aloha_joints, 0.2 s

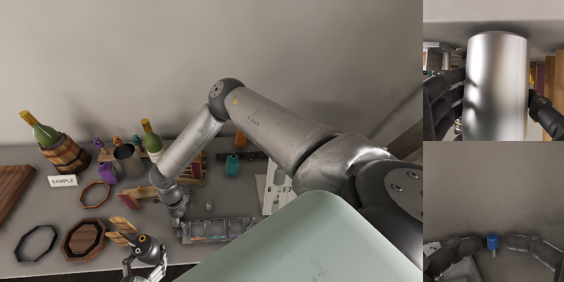R joints 82 7 -132 96 -50 -13 -146, 403 -57 3, 2 -3 -100, 81 -59 3, 24, tips 0 -22 129, 23 99 132, 0 20 130, -23 101 131. L joints -18 51 -64 118 32 -4 -74, 314 85 74, 73 -56 -40, 61 79 1, 67, tips 0 45 145, 23 -38 146, 0 -39 146, -23 -37 146. Torso joints 837. Base. Head -30 50. Camera 121 -37 780, 55 -32 -77, -50 -87 0
[-0.311, 0.893, -1.114, 2.065, 0.557, -0.074, -1.287, 0.53, 0.000, 0.045, 0.145, 0.023, -0.038, 0.146, 0.000, -0.039, 0.146, -0.023, -0.037, 0.146, 1.429, 0.128, -2.299, 1.675, -0.870, -0.234, -2.553, 0.19, 0.000, -0.022, 0.129, 0.023, 0.099, 0.132, 0.000, 0.020, 0.130, -0.023, 0.101, 0.131, 0.837, 0.000, 0.000, 0.000, -0.524, 0.872]

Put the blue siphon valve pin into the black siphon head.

[-0.313, 0.895, -1.114, 2.068, 0.559, -0.074, -1.289, 0.41, 0.000, 0.014, 0.140, 0.023, -0.021, 0.143, 0.000, -0.022, 0.144, -0.023, -0.022, 0.144, 1.425, 0.127, -2.302, 1.669, -0.866, -0.234, -2.557, 0.20, 0.000, -0.022, 0.129, 0.023, 0.103, 0.129, 0.000, 0.020, 0.130, -0.023, 0.104, 0.128, 0.838, 0.000, 0.000, 0.000, -0.524, 0.872]
